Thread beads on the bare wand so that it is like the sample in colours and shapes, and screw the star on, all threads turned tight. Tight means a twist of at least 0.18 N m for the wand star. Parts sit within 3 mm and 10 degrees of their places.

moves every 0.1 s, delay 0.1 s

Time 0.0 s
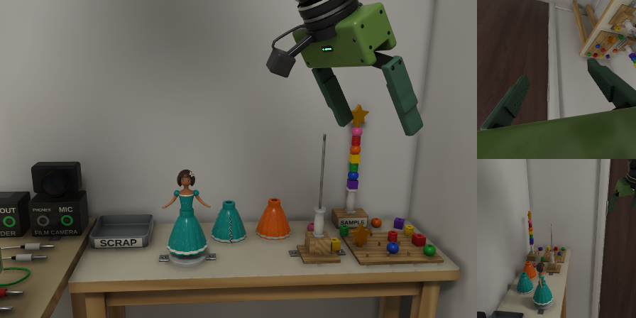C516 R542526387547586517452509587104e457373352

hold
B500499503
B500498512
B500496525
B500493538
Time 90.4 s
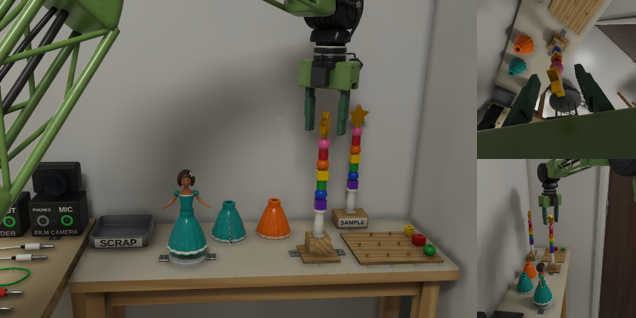C516 R543549471500600500587500451060e462470389

R500500500500458500500
R500500500500458500500
R500500500500458500500
R500500500500459500500
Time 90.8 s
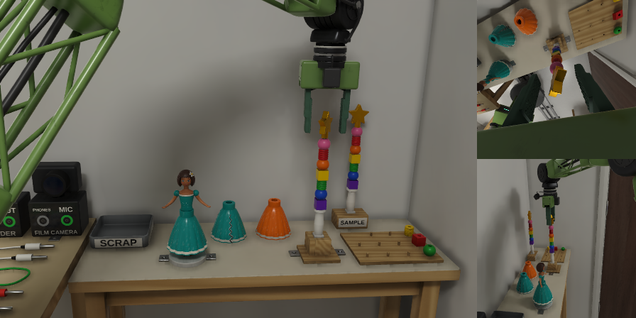C516 R543549471500600500599500512060e462470389

R500500500500459500500
R500500500500458500500
R500500500500458500500
R500500500500458500500
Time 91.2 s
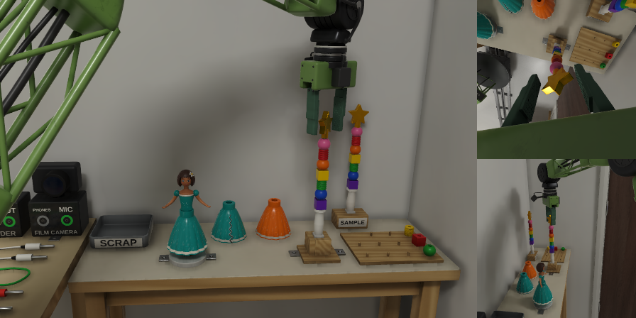C516 R543549471500600500574500568060e463470389

R500500500500459500500
R500500500500459500500
R500500500500458500500
R500500500500458500500
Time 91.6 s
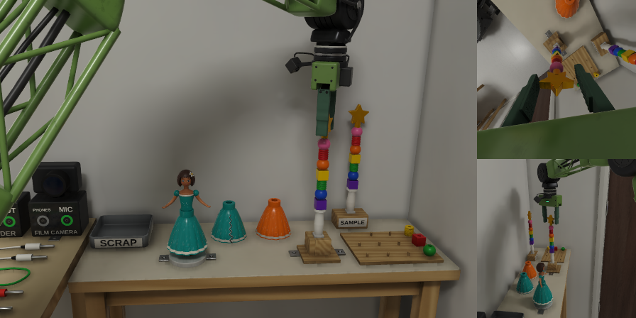C516 R543549471500600500520500598060e463470389

R500500500500458500476
R500500500500459500500
R500500500500459500500
R500500500500469500500
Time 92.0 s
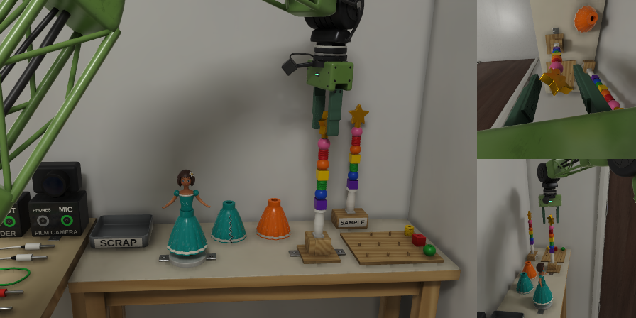C516 R543549471500600500459500591044e463470389

R500500500500486500500
hold
R500500500500500500464
hold
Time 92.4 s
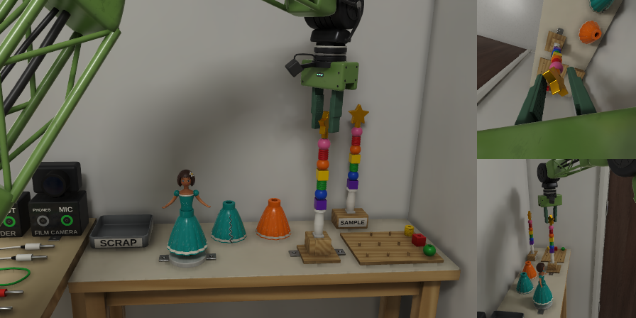C516 R543549471500600500442500581036e463470389

hold
hold
hold
hold
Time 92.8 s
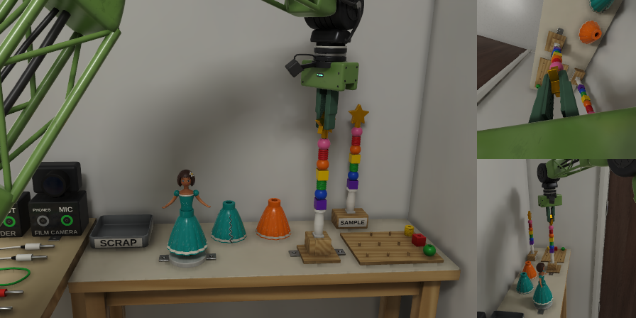C516 R543549471500600500442500581012e463470389

hold
R500500500500511500500
R500500500500527500500
R500500500500537500500
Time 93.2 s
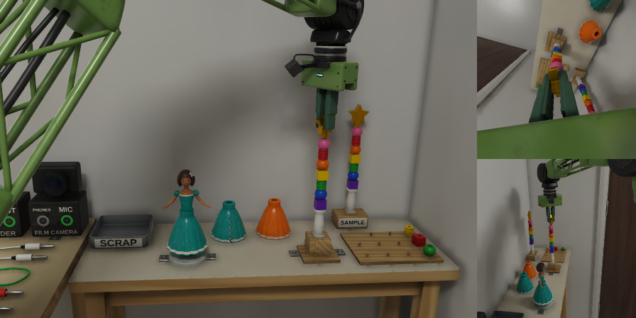C516 R543549471500600500452500588012e463470389

R500500500500540500500
R500500500500541499500
R500500500500541499500
R500500500500541500500
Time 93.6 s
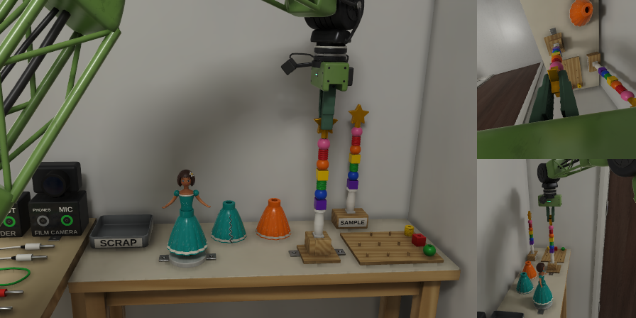C516 R542549471500600500510500600012e463470389

R501500500500540500500
R500500500500540500500
R500500500500541500500
R500500500500541500500
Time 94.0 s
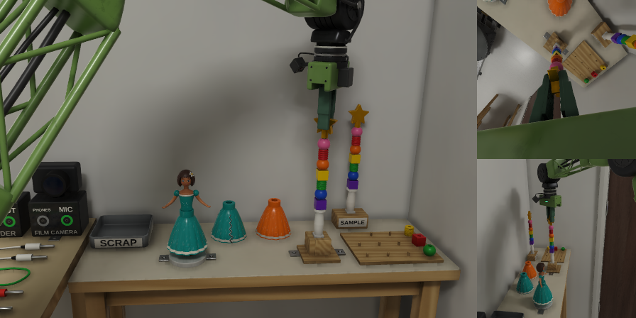C516 R543549471500600500564500576012e463470389

R500500500499541500500
R500500500499541500500
R500500500500540500500
R500500499500540500500
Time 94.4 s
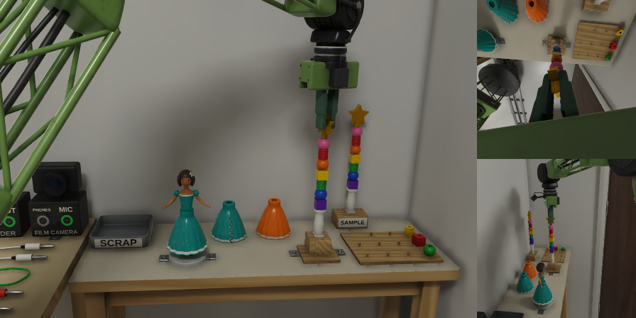C516 R543549471500600500597500525012e463470389

R500500500499541500500
R500500500499541500500
R500500500500541500500
R500500499500541500500
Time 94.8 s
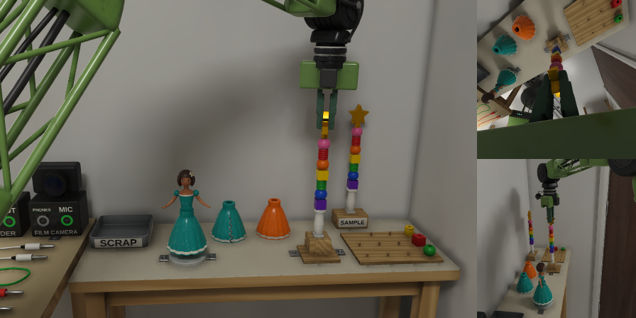C516 R543549471500600500594500466012e462470389

R500500500500540500500
R500500500500540500500
R500500500500541500500
R500500500500541500500
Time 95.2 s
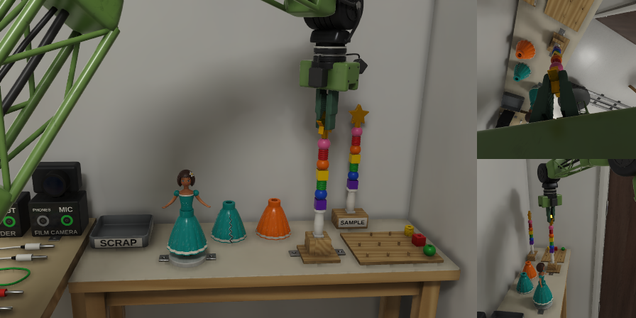C516 R543549471500600500558500418012e462470389

R500500500500541500500
R500500500500541501500
R500500500500540501500
R500500500500540500500
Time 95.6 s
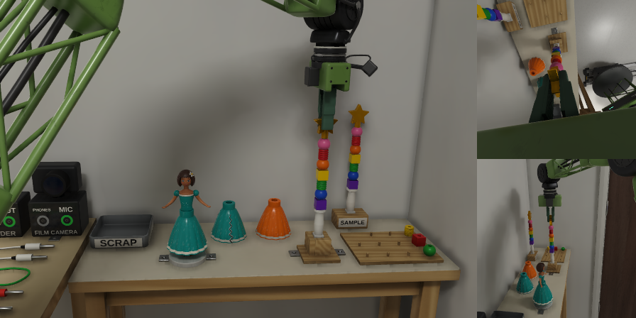C516 R543549471500600500500500400012e463470389

R499500500500541500500
R500500500500541500500
R500500500500541500500
R500500500500541500500
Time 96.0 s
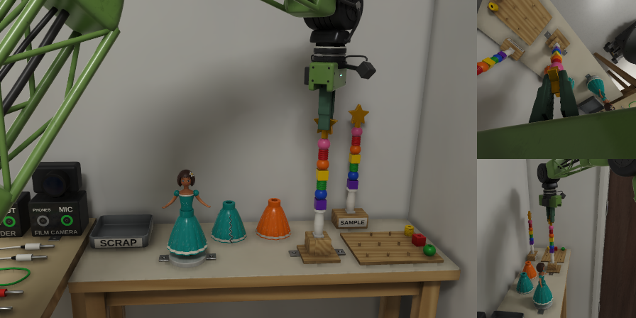C516 R543549471500600500443500418012e463470389

R500500500500540500500
R500500500500540500500
R500500500500541500500
R500500500500541500500
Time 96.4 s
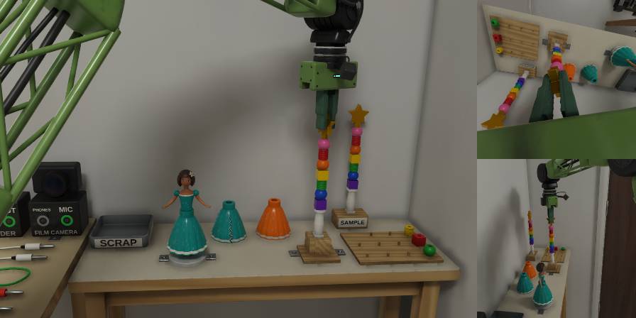C516 R543549471500600500406500465012e463470389

R500500500500541500500
R500500500500541500500
R500500500500540500500
R500500500500540500500
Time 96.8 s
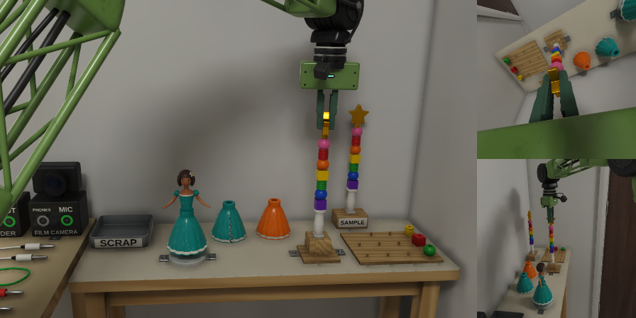C516 R543549471500600500403500525012e463470389

R500500500500530500500
R500500500500514500500
hold
hold
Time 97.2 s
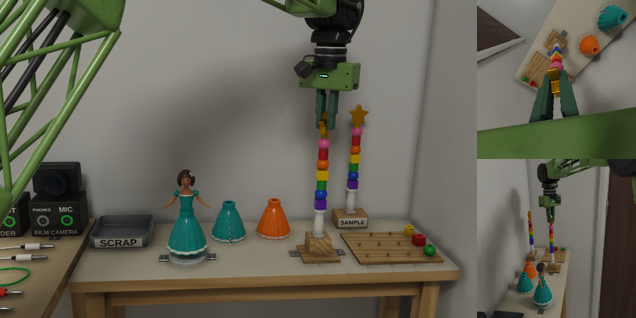C516 R543549471500600500418500557012e463470389

R500500500500498500540
R500500500500495500540
R500500500500486500540
R500500500500475500534
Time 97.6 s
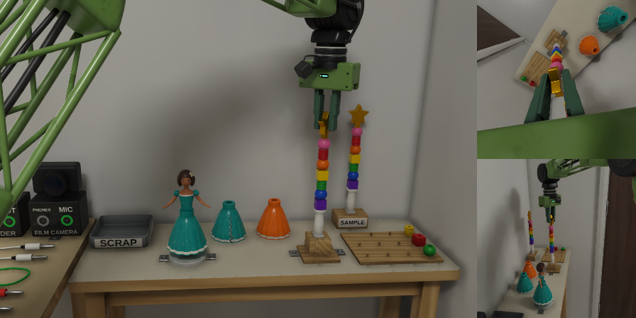C516 R543549471500600500416500554026e463470389

R500500500500466500500
R500500500500461500500
R500500500501459500500
R500500500501458500500
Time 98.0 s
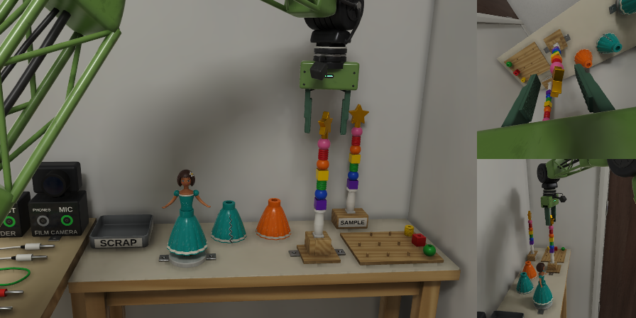C516 R543549471500600500400500503060e463470389

R500500500500458500500
R500501500500458500500
R500500500500459500500
R500500500500459500500
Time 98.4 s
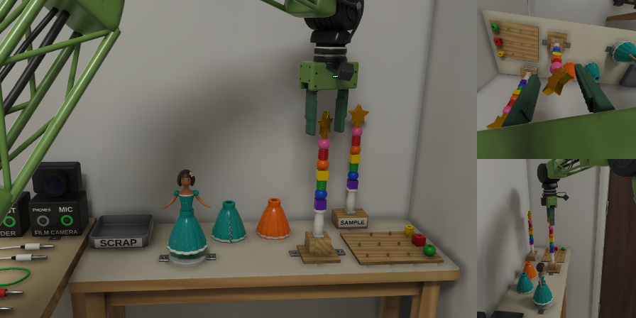C516 R543549471500600500418500443060e463470389

R500500501500458500500
R500500500500458500500
R500500500500458500500
R500500500500458500500
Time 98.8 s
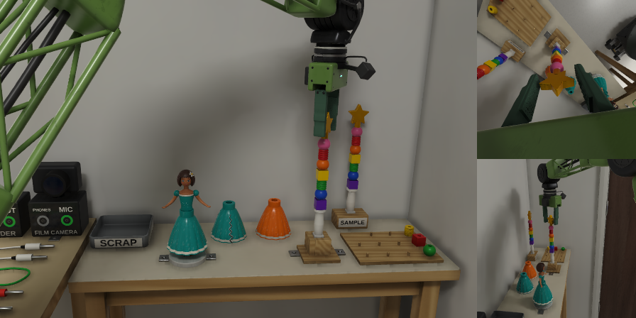C516 R543549471500600500466500406060e463470389

R500500500500459500500
R500500500500459500500
R500500500500458500500
R500500500500458500500
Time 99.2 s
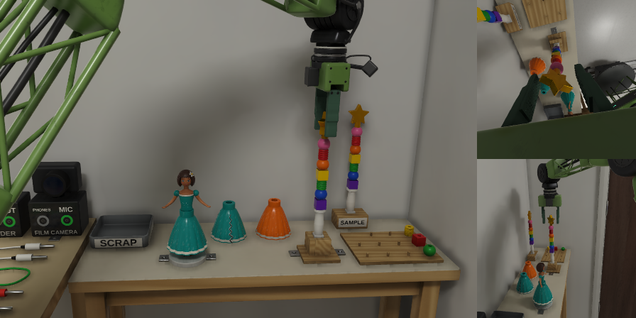C516 R543549471500600500528500404060e463470389

R500500500500459500500
R500500500500459500500
R500500500500458500500
R500500500500458500500
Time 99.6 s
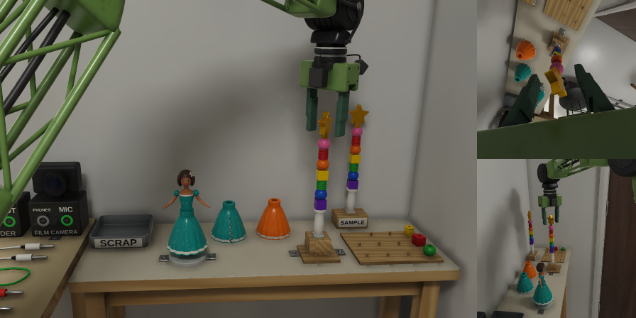C516 R543549471500600500579500438060e463470389

R500501500500458500500
R500500500500458500500
R500499500500459500500
R500500500500459500500
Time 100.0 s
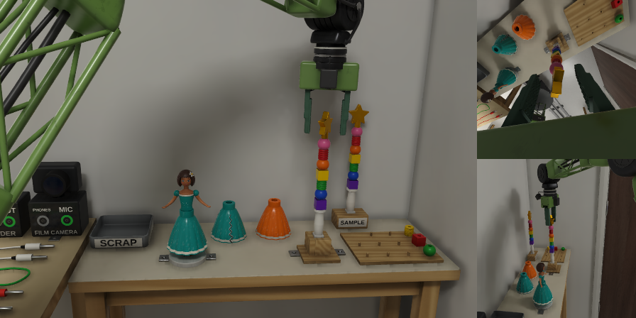C516 R543549471500600500600500496060e463470389

R500500500500458500500
R500500500500458500500
R500501500500458500500
R500500500500459500500
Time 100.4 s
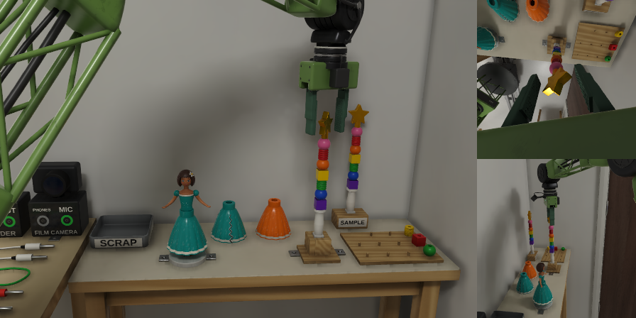C516 R543549471500600500583500555060e463470389

R500500500500459500500
R500500500500458500500
R500500500500458500500
R500500500500458500500
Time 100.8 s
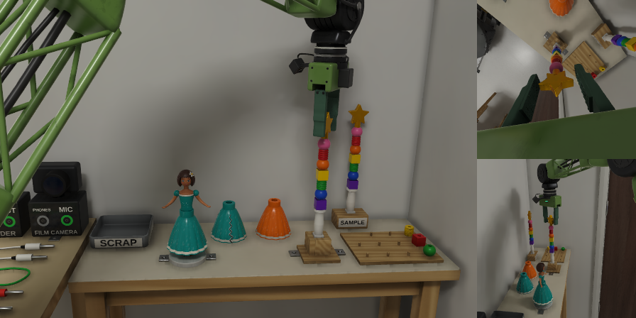C516 R543549471500600500535500594060e463470389

R500500500500459500500
R500500500500459500476
R500500500500458500500
R500500500500458500500
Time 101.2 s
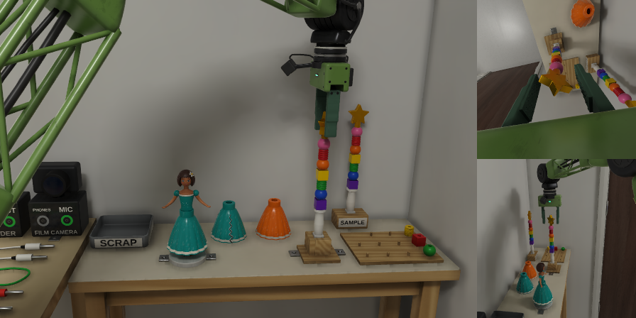C516 R543549471500600500474500597052e463470389

R500500500500469500500
R500500500500486500500
hold
R500500500500500500464
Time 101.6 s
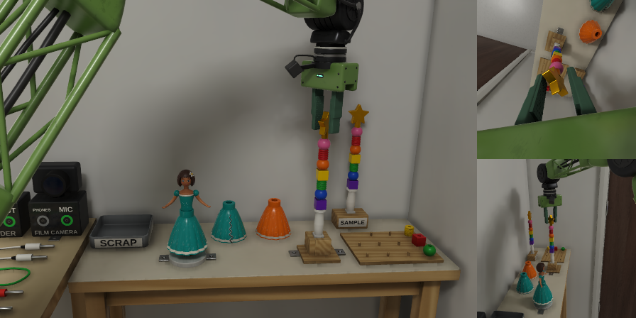C516 R543549471500600500441500581036e463470389

hold
hold
hold
hold
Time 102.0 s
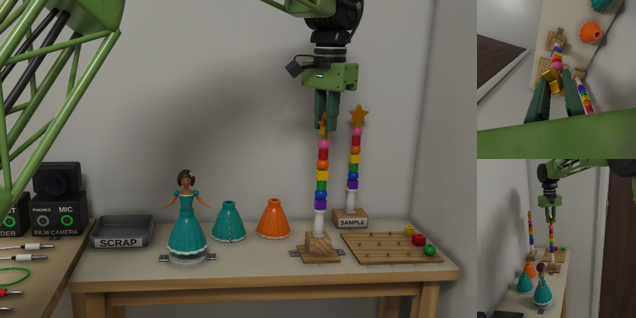C516 R543549471500600500441500581012e463470389

hold
hold
R500500500500511500500
R500500500500527500500
